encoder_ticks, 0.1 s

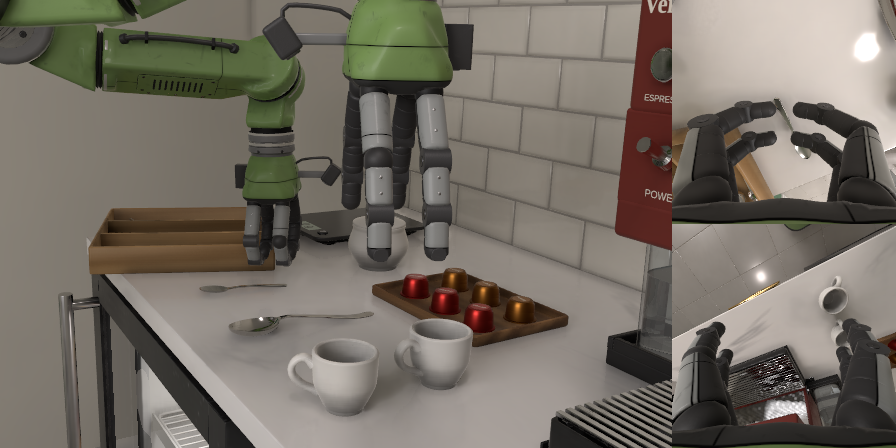R joints 24 14 92 9 117 152 25, 526 -400 212, 0 0 -100, 39 92 0, 126, tips 18 -74 147, 18 74 147, -18 74 147, -18 -74 147. L joints -13 37 48 1 32 -102 99, 648 61 34, 3 -2 -100, -59 -81 0, 16, tips 18 16 131, 18 -16 131, -18 -15 130, -18 16 130. Torso joints 780. Camera 219 -867 340, 48 85 -24, 87 -48 2
2327,2202,3091,2155,3375,3776,2335,126,18,-74,147,18,74,147,-18,74,147,-18,-74,147,1898,2467,2599,2059,2416,891,3170,16,18,16,131,18,-16,131,-18,-15,130,-18,16,130,780

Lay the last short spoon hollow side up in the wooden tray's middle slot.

2327,2202,3091,2155,3375,3777,2335,126,18,-74,147,18,74,147,-18,74,147,-18,-74,147,1899,2497,2563,2058,2403,910,3315,16,18,16,131,18,-16,131,-18,-15,131,-18,15,130,780
